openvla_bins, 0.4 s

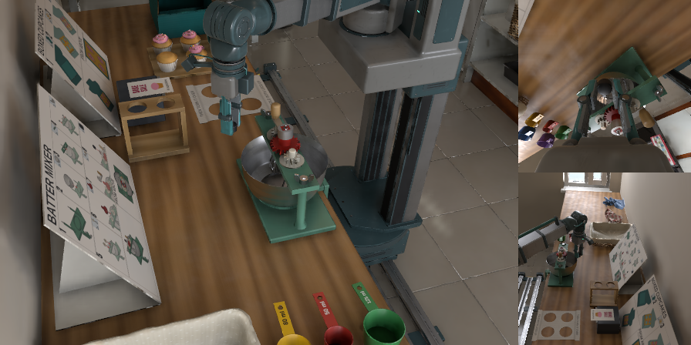R -60 -105 1189, -1 76 65, 40 -60 70, 24. Base. Camera 885, 1 -76 -65

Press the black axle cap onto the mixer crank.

188 115 102 128 128 128 35 128 128 128
